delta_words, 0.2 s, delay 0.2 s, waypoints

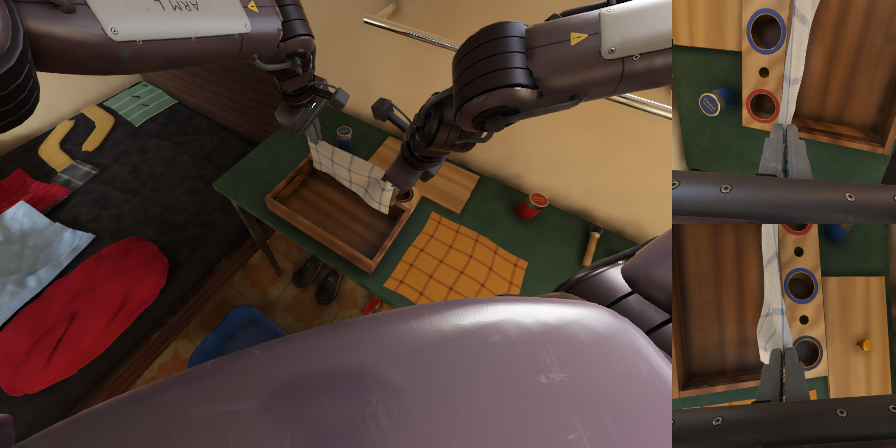R 117 410 357, -13 92 38, 55 -25 79, 2. L -48 409 472, 14 97 20, -56 25 -79, 2. Base. Camera 583, 0 86 51, 100 0 0

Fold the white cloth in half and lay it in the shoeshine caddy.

R left 10 down 61 near 17 ccw 3 tipright 1 close 2 L left 12 down 62 near 15 tipaway 1 ccw 3 close 2 B500500500
